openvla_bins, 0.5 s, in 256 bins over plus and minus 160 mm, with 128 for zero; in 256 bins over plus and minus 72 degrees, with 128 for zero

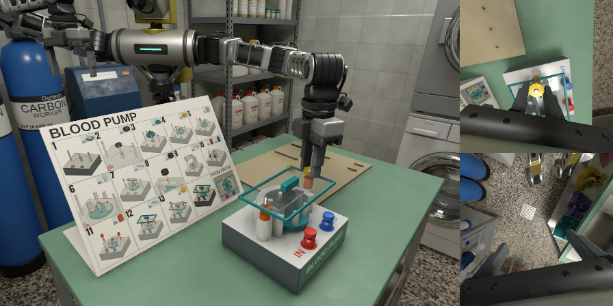R -463 -240 854, -1 92 40, 99 6 -11, 110. L 175 34 627, -1 92 40, 34 38 -86, 27. Base. Camera 440, 1 -92 -40

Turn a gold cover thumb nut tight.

128 128 128 128 128 128 255 128 128 128 128 157 140 1 128 128 128
